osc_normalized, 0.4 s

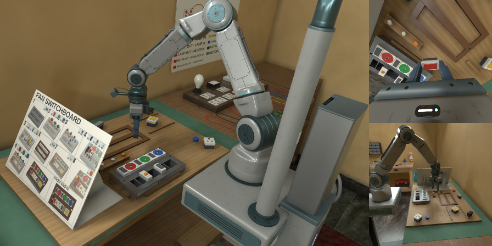R 510 109 953, 0 0 -100, 70 -71 0, 44. Base. Camera -273 821 1578, 53 -69 -48, -75 -65 10

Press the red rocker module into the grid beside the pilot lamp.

[-0.455, 0.341, -0.021, 0.008, -0.003, 0.629, 0.38, 0.000, 0.000, 0.000]
